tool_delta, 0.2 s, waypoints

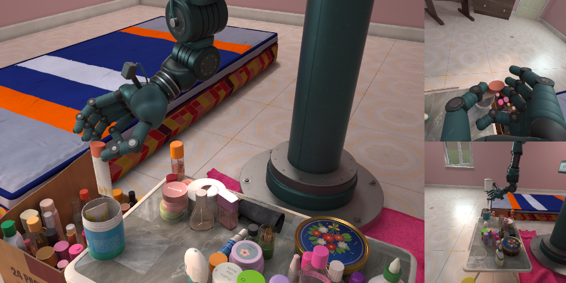R -201 360 593, -69 48 -54, -70 -26 66, 28, tips 0 -24 144, 35 33 147, 12 26 146, -12 19 148, -35 -22 98. Camera 832, 0 51 86, 100 0 0

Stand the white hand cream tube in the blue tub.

R485496509501500500485t500503499i500500500m500501500r500494499l500500500
